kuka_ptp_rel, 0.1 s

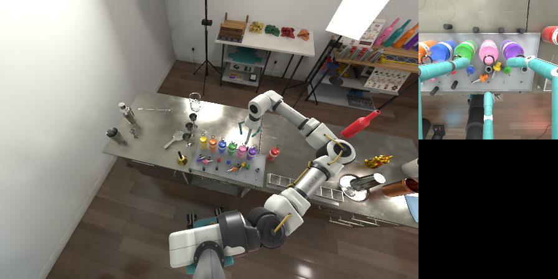R joints 107 64 -106 95 -83 89 -5, 502 -337 279, 0 0 -100, -82 -57 0, 67, tips 0 -40 200, 34 20 200, -34 20 200. Torso joints 535. Base. Camera 40 -22 1143, 49 -8 -87, -17 -98 0

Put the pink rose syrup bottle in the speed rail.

PTP_REL {A1 -1.51, A2 0.24, A3 -0.33, A4 0.33, A5 -0.86, A6 -1.64, A7 0.12}
GRIP(66.5)
